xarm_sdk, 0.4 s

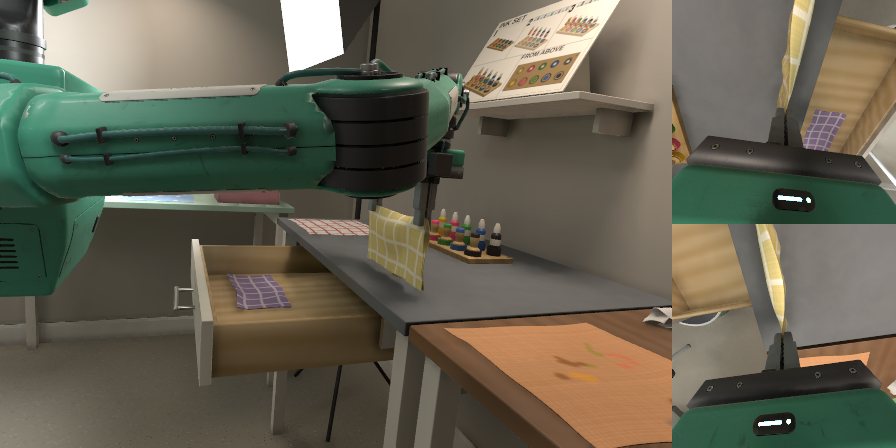R 675 -134 939, 0 0 -100, 100 1 0, 2. L 673 54 935, 1 1 -100, -100 0 -1, 2. Base. Camera 281 -768 1040, 35 92 -17, 94 -34 8
right.set_servo_cartesian([674.6, -134.3, 939.0, 180.0, 0.0, 90.8])
right.set_gripper_position(17)
left.set_servo_cartesian([673.0, 54.1, 935.0, -179.7, 0.3, -89.8])
left.set_gripper_position(16)
base.move(0.0, 0.0, 0.0)

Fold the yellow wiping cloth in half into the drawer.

right.set_servo_cartesian([626.9, -106.0, 939.8, 180.0, 0.0, 90.3])
right.set_gripper_position(1)
left.set_servo_cartesian([626.8, 84.0, 934.7, -180.1, 0.7, -90.3])
left.set_gripper_position(0)
base.move(0.0, -0.1, 0.0)
